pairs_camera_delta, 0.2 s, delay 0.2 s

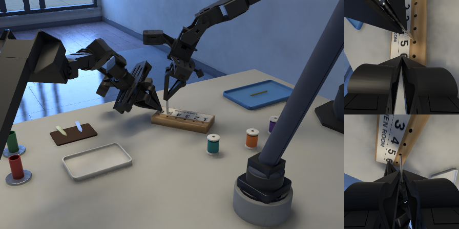R -15 -48 927, -42 83 37, 4 42 -91, 4. L -39 -17 975, 63 59 51, -33 80 -51, 0. Camera 445, -1 -90 -44

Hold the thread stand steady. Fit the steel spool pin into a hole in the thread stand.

R: position x=+0 y=+1 z=+1 rotation rx=+0.1 ry=+0.0 rz=+0.0 grip=-4 | L: position x=+0 y=+0 z=+0 rotation rx=-0.1 ry=-0.1 rz=+0.0
